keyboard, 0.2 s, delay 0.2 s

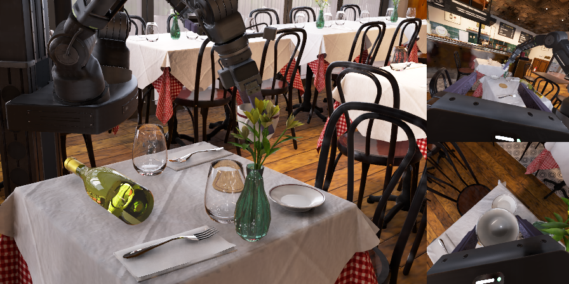R 108 319 1067, 38 92 8, 19 0 -98, 88. L 5 202 1705, 30 7 -95, -95 1 -30, 110. Camera 1261, 1 32 95, 100 -3 0

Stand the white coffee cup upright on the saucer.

R> d27 f28 s6 e7 x14
